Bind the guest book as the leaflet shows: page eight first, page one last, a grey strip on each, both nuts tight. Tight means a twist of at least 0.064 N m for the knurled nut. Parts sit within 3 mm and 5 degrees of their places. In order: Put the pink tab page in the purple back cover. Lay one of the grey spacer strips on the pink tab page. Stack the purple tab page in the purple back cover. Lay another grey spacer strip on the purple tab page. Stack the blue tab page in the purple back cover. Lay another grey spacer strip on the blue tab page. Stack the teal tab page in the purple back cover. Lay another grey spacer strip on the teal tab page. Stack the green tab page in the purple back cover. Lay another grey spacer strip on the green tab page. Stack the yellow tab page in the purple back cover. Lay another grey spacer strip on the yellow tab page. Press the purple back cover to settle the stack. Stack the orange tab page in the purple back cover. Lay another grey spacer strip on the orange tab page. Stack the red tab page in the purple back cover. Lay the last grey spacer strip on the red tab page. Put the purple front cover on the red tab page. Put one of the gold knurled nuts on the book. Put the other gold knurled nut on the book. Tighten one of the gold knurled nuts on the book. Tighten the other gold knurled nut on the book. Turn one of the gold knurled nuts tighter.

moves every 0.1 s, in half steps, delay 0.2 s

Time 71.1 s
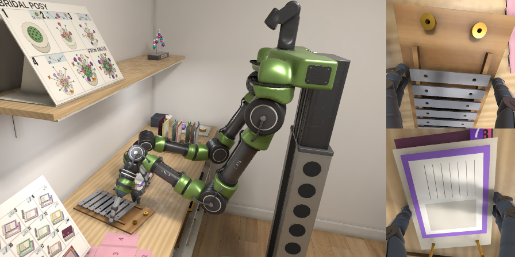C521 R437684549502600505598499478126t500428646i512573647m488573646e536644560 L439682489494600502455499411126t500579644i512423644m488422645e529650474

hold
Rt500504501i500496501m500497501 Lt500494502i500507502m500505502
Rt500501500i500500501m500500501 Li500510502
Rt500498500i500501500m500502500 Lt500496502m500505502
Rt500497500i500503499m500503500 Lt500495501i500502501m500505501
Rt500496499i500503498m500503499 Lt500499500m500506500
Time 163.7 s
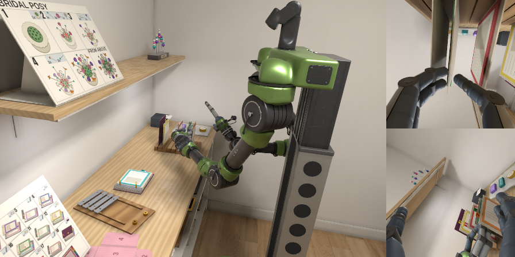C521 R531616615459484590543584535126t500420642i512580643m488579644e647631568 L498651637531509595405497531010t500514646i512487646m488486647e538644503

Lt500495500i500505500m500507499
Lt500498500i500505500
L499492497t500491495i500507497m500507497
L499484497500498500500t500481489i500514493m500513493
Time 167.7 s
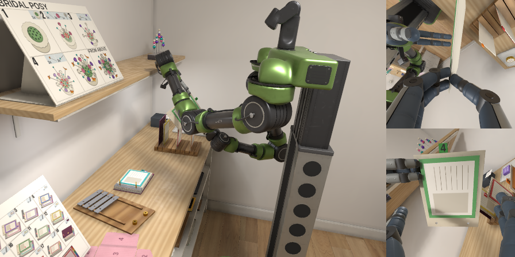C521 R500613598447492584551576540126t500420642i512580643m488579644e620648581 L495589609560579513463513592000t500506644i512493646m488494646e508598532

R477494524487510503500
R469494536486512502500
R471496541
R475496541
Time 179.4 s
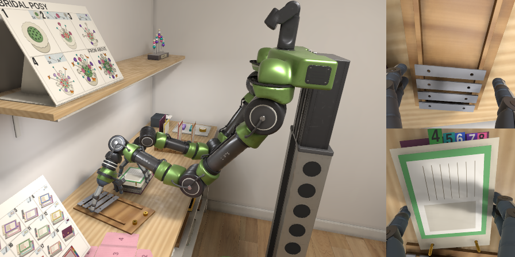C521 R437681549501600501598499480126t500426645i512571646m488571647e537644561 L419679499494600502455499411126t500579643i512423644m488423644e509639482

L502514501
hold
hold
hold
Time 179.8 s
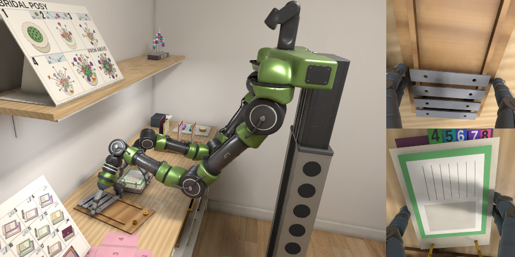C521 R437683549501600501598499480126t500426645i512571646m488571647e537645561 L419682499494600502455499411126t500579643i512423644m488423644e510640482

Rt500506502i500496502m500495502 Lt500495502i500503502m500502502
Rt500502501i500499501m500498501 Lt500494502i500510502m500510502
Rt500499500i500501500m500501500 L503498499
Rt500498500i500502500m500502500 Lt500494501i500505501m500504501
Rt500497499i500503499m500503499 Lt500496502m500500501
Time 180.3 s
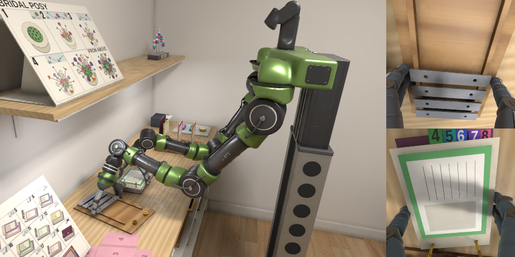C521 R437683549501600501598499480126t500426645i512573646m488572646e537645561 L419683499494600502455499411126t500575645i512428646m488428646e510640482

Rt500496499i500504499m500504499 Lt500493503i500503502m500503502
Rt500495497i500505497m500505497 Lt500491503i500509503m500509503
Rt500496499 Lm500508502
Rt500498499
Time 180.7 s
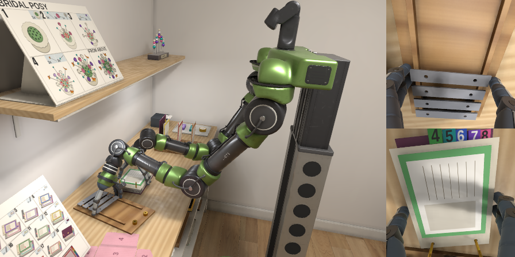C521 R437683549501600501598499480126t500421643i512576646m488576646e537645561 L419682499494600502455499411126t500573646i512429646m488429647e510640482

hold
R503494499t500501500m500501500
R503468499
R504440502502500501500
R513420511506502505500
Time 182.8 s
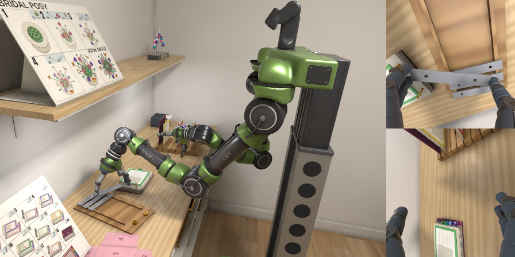C521 R481649584456570557579560488126t500419642i512579643m488580643e595655574 L423669510500600509421505438126t500573645i512430647m488430647e512640483

R582450554539510526500 L521490544502548501500
R582448554539510526500 L522494542501550503500
R582448554539510526500 L522494542500550504500
R585446553539512526500 L523496543500550504500
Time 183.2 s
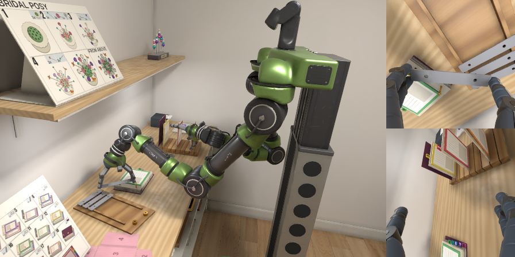C521 R495640594450548572568573499126t500419642i512579643m488580643e613651581 L426667517502600510407506463126t500573645i512430647m488430647e514642484

R586446552539512524500 L523496543499548506500
R587444550539512524500 L523498543499548506500
R588444548541512525500 L524500541499546506500
R588442544539512524500 L521498535499540506500
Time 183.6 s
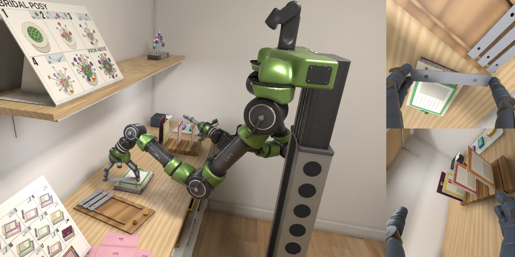C521 R509631604450523583557581512126t500419642i512579643m488580643e629643585 L429666524503600508400503492126t500573645i512430647m488430647e516643484

R586444538538512523500 L518498527500532504500
R573450529533512519500 L511498514499520502500
R558460522526510515500
R535476511518506509500
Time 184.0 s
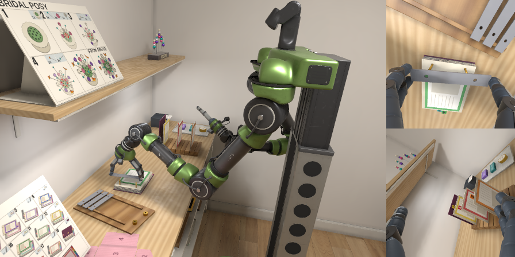C521 R523621612454497589547584527126t500419642i512579643m488580643e643634578 L433666531501600507401500516126t500573645i512430647m488430647e519644485

R518488504509504504500
hold
L502498501
hold
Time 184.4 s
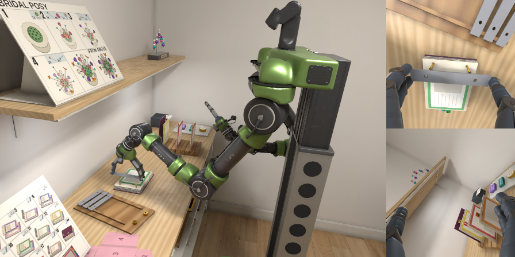C521 R531616615458484589543583535126t500419642i512579643m488580643e647630567 L433666532501600506402500521126t500573645i512430647m488430647e519644485

L503500499
L504512500502500501500
L505526503504500502500
L505532503
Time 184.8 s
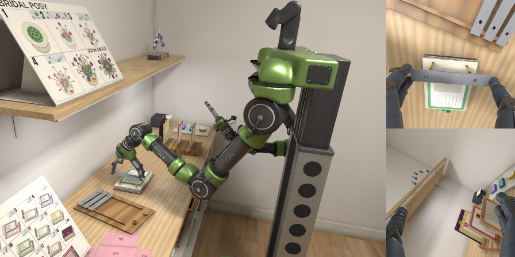C521 R531616615459483590543583535126t500419642i512579643m488580643e647630568 L433666532501600506402500520126t500573645i512430647m488430647e519644485

L504528502504500502500
L503520499
L501516498
L501516498
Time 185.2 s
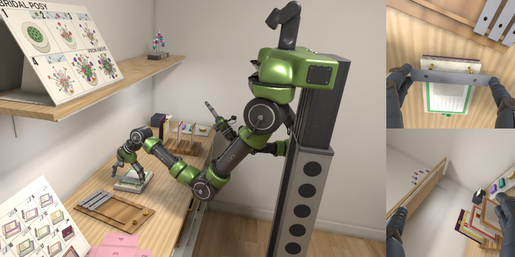C521 R531616615459483590543583535126t500419642i512579643m488580643e647630568 L434671532501600508402499520126t500573645i512430647m488430647e521645484

L501514498
L503510499
hold
hold
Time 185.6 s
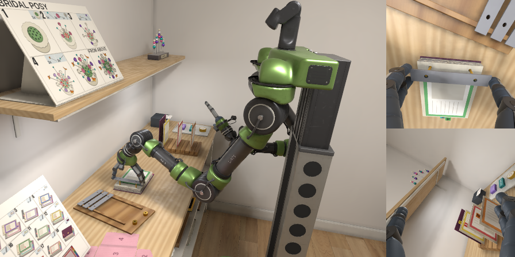C521 R531616615459483590543583535126t500419642i512579643m488580643e647631568 L434674532500600509402499520126t500573645i512430647m488430647e522646484

hold
L503502499
L503506499
L501508498
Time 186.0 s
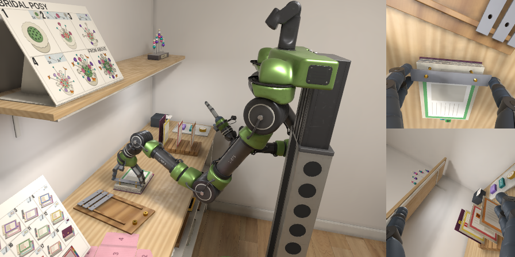C521 R531616615459483590543583535126t500419642i512579643m488580643e647631568 L434675532500600509402499520126t500573645i512430647m488430647e522646483

hold
L500502500
L502500501
L503500499
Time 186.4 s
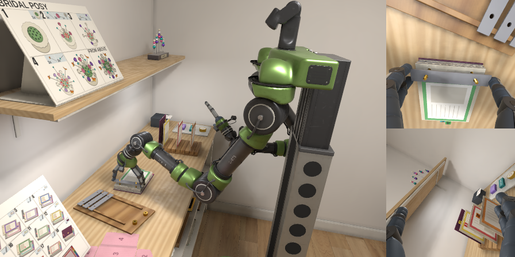C521 R531616615459483590543583535126t500419642i512579643m488580643e647631568 L434676532501600509402499520126t500573645i512430647m488430647e522646483

hold
L504502497
L501504498
L501510498
L501518498
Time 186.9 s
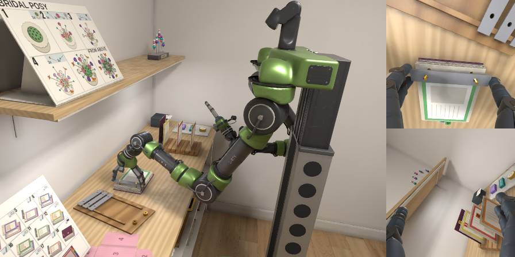C521 R531616615459483590543583535126t500419642i512579643m488580643e647631568 L434676532500600509402499520126t500573645i512430647m488430647e523646483

L503522499
L503518499
hold
L503504499
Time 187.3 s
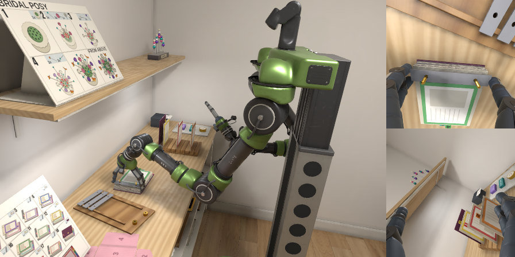C521 R531616615459483590543583535126t500419642i512579643m488580643e647631568 L434679532501600509402499520126t500573645i512430647m488430647e523647483

hold
hold
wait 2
L501500498
hold
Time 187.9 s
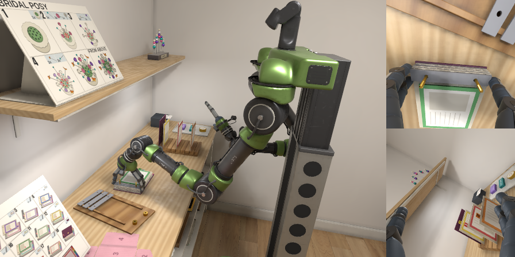C521 R531616615459483590543583535126t500419642i512579643m488580643e647631568 L434680532500600509402499520126t500573645i512430647m488430647e524647483

hold
Lt500496501i500504501m500503501
Lt500501500i500499500m500501500
Lt500502500i500498500m500498500
Lt500502500i500497500m500497500
Lt500503499i500496499m500496499
Lt500504498i500495498m500495498
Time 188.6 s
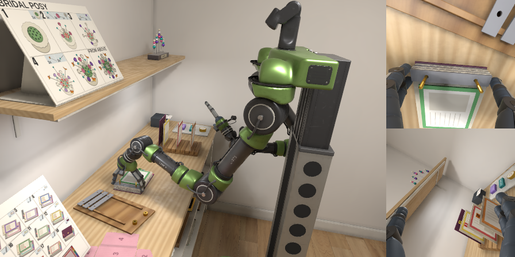C521 R531616615459483590543583535126t500419642i512579643m488580643e647631568 L434680532500600509402499520126t500575645i512428646m488428646e524647483

hold
Lt500502499
hold
hold
Lm500499500
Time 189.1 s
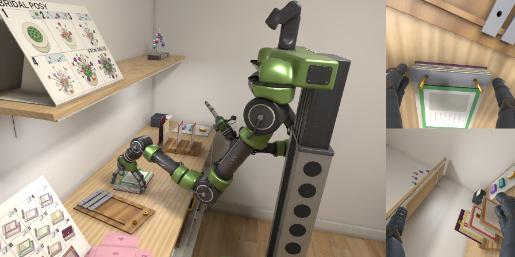C521 R531616615459483590543583535126t500419642i512579643m488580643e647631568 L434680532500600509402499520126t500579643i512423645m488422645e524647483

hold
L501494498
L501488498
L501478498
L503470499
L503470499
hold
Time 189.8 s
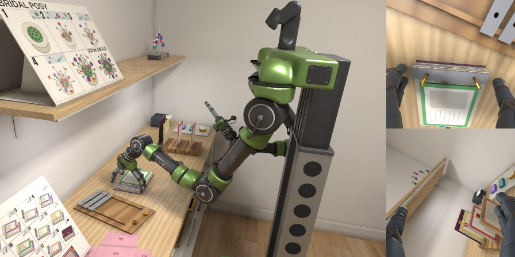C521 R531616615459483590543583535126t500419642i512579643m488580643e647631568 L434678532500600509402499520126t500579643i512423645m488422645e523647483

hold
hold
hold
L501480498t500493502i500507502m500509502
L501464498t500489502i500511502m500513502
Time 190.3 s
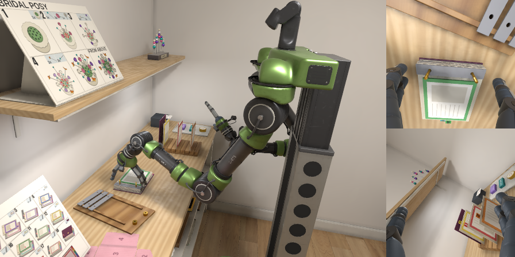C521 R531616615459483590543583535126t500419642i512579643m488580643e647631568 L434675532500600509402499520126t500579643i512423645m488422645e522646483

L502450501t500491502i500509502m500511502
L504450506503500499500t500487501i500513501m500512501
L506454519507500499500t500487500i500512500m500512500
L507460530513502497500t500488500i500511500m500511500
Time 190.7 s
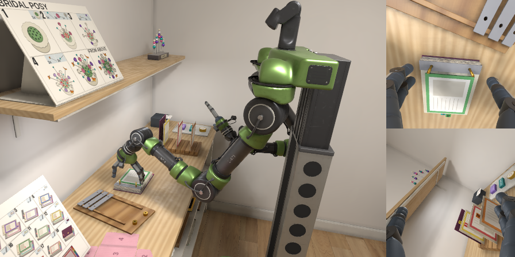C521 R531616615459483590543583535126t500419642i512579643m488580643e647631568 L434670532500600509402499520119t500569645i512432647m488434647e521645484

L511468541517502497500t500489500i500511500m500510500
L511474546520502496500t500488500i500512500m500511500
L512480553522502495500t500488500i500512500m500511500
L514484558525504495500t500488500i500512500m500511500
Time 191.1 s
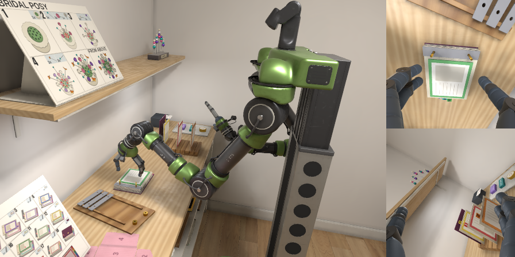C521 R531616615459483590543583535126t500419642i512579643m488580643e647631568 L435664538502599516402498521089t500554646i512447647m488448647e519644486

L515490563528504494500t500488500i500512500m500511500
L514492565528504494500t500488500i500512500m500512500
L514492565528502494500t500488500i500512500m500512500
L514492565528502494500t500488500i500512500m500512500
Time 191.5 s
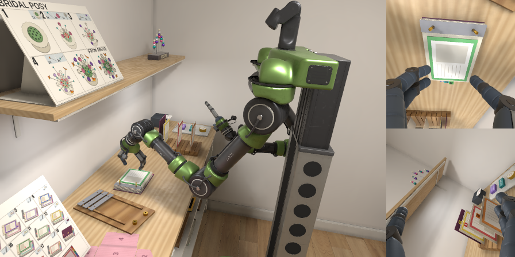C521 R531616615459483590543583535126t500419642i512579643m488580643e647630568 L437661548505595530403498523060t500539646i512462647m488461647e519643487

L515494563527502495500t500488500i500512500m500513500
L515494563527504495500t500492500m500509500
L515494563527504495500t500493498i500506499m500506499
L517494564528504494500t500497500i500503500m500504500
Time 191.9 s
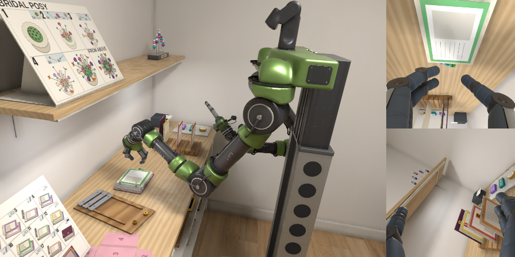C521 R531616615459483590543583535126t500419642i512579643m488580643e647630568 L439660560509589544403498524032t500525646i512475647m488475647e519643488

L517494564528502494500t500494499i500504499m500505499
L517494564528502494500t500487495i500511496m500511496
L515494563528502494500t500498499i500502499m500503499
L517494564528502494500t500504502i500499501m500499501
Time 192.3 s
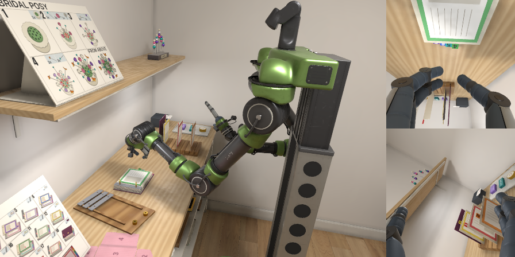C521 R531616615459483590543583535126t500419642i512579643m488580643e647630568 L442659572513581557403498525020t500518645i512481646m488481646e519643489

L517494564526502493500m500496502
L519494565525502495500
L517492564527502495500
L519494565528502494500
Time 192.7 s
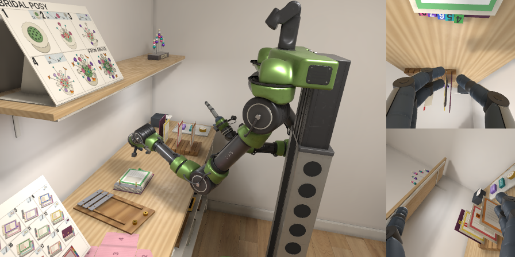C521 R531616615459483590543583535126t500419642i512579643m488580643e647630568 L445658583517571569404498526019t500519645i512482646m488483646e520642491

L519492565528502494500
L519492565528502494500
L520492568528500494500
L522492569528500494500
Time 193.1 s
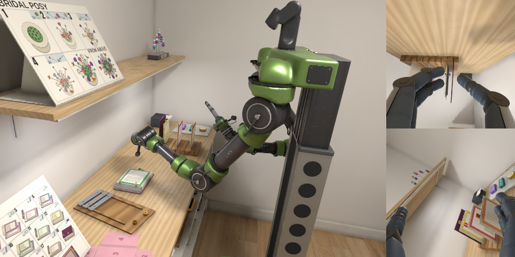C521 R531616615459483590543583535126t500419642i512579643m488580643e647630568 L448657595520559578404497527020t500519646i512482646m488482646e520642493

L523492567526500493500
L524490568526500493500
L524490568526498493500
L526488569526498493500
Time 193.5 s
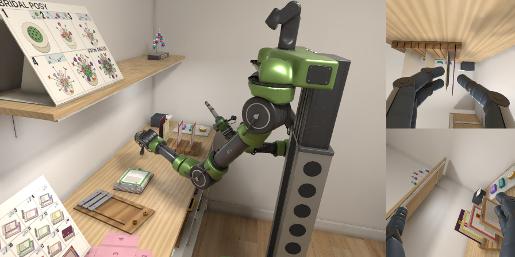C521 R531616615459483590543583535126t500419642i512579643m488580643e647630568 L451656607523545586404497527020t500519646i512482646m488482646e520640497

L527488567525496495500
L525486566523496494500
L524488559521496495500
L522488549519496494500
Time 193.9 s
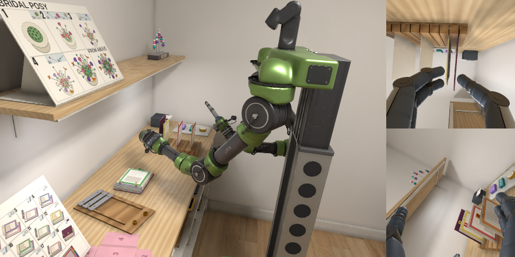C521 R531616615459483590543583535126t500419642i512579643m488580643e647630568 L455653619523531592403497525020t500519646i512482646m488482646e520638501

L520488541514496494500
L518490536512498495500
L513492524508498497500
hold
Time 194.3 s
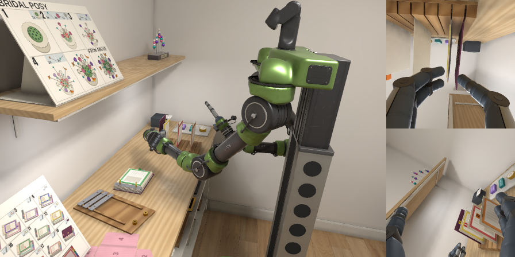C521 R531616615459483590543583535126t500419642i512579643m488580643e647630568 L459651628522520595403498523020t500519646i512482646m488482646e521636506

hold
hold
hold
hold
hold
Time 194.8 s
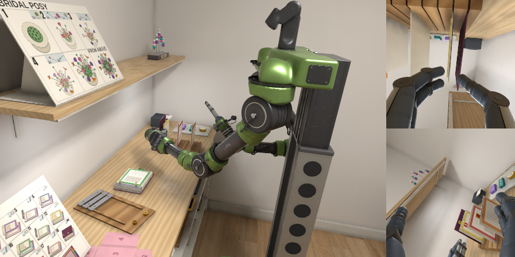C521 R531616615459483590543583535126t500419642i512579643m488580643e647630568 L460651631522517596403498522020t500519646i512482646m488482646e521635508

L502496496
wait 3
L511494514500498500500t500496499i500504500m500503500
L518488531501496498500i500502500m500502500
L522486545t500488495i500508497m500508497
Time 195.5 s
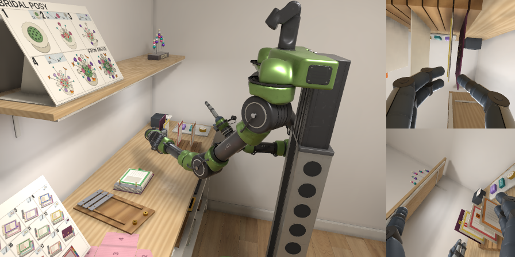C521 R531616615459483590543583535126t500419642i512579643m488580643e647630568 L460651630522518596403498522020t500519646i512482646m488482646e521635507

L520486546501496498500t500497499i500502499m500502499
L516492539t500492497i500507498m500507498
L513494533t500503502i500499501m500499501
L509498527t500496499i500503499m500504499
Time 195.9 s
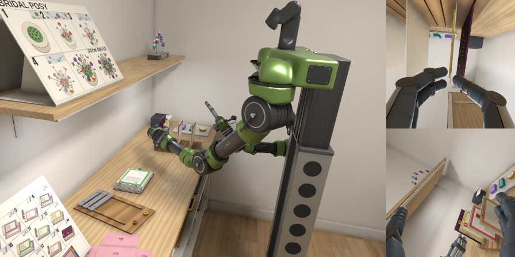C521 R531616615459483590543583535126t500419642i512579643m488580643e647630568 L462649637520517596402499521007t500511643i512487645m488488645e521633511

L506496523t500506503i500497502m500496502
L504498515
hold
hold
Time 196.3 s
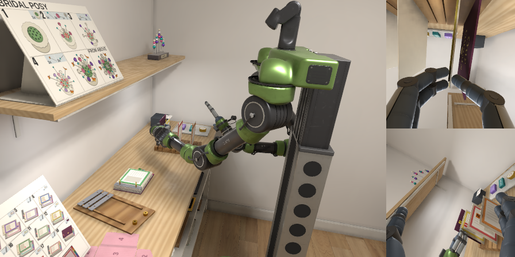C521 R531616615459483590543583535126t500419642i512579643m488580643e647631568 L464649642519517597402499520004t500510643i512489645m488489645e521630515

Li500499500
hold
Lt500495500i500504500m500504500
Lm500505500
Lt500494500i500505500m500505500
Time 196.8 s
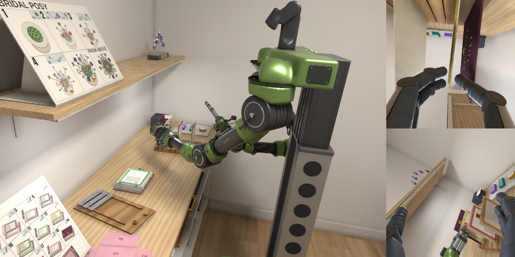C521 R531616615459483590543583535126t500419642i512579643m488580643e647630568 L464649644519517597402499520013t500516646i512486646m488486647e521629516

Lt500494500i500505500m500505500
Lt500495500i500505500m500505500
Lt500498499i500501499m500501499
Lt500489494i500508496m500508496
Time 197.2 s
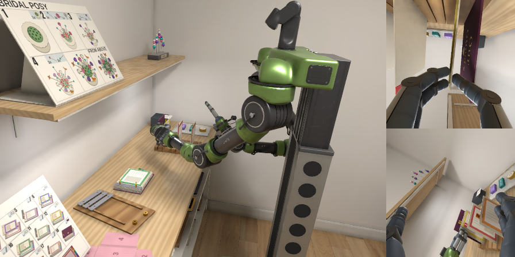C521 R531616615459483590543583535126t500419642i512579643m488580643e647630568 L464649644519517597402499520002t500510646i512491647m488490647e521629516

Lt500480488i500515492m500515492
Lt500475485i500520490m500520490
L501492498
L497484496498500499500t500477486
L496476494
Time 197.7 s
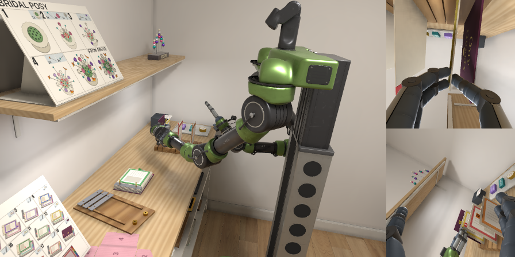C521 R531616615459483590543583535126t500419642i512579643m488580643e647630568 L464649644519517597402499520000t500507645i512492646m488491646e521629516

L496468491
L495460478
L493450461
L486448433
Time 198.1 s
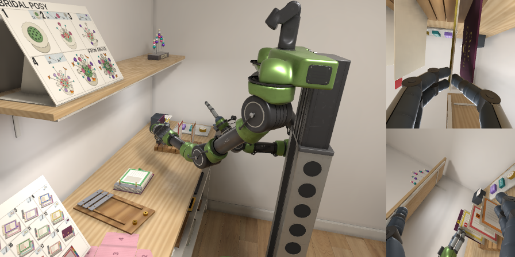C521 R531616615459483590543583535126t500419642i512579643m488580643e647630568 L464646643520518596402500520000t500507645i512492646m488492646e521629516

L483450409
L480456392
L478458386
L479460385
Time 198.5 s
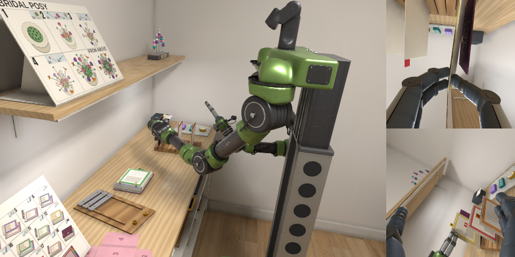C521 R531616615459483590543583535126t500419642i512579643m488580643e647630568 L461638634519518596402500520000t500507644i512492646m488491646e522634509

L484458389499502502500
L498452410492512507500t500478487m500520489
L516444436483522512500
L533440465477532515500
